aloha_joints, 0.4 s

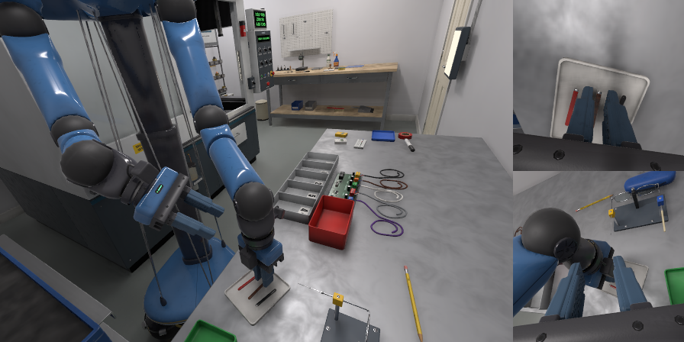R joints -30 36 63 40 -65 150, 607 236 239, 18 77 -61, 85 -44 -31, 36. L joints 12 29 52 0 -82 -67, 588 320 28, 0 0 -100, 83 56 0, 16. Torso joints 818. Camera 955 287 516, -87 11 -48, 18 98 -11
[0.203, 0.514, 0.913, 0.000, -1.431, -1.175, 0.17, -0.521, 0.630, 1.105, 0.697, -1.129, 2.610, 0.39, 0.818]

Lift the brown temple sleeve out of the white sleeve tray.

[0.203, 0.530, 0.841, 0.000, -1.372, -1.176, 0.17, -0.521, 0.631, 1.103, 0.698, -1.128, 2.609, 0.39, 0.818]
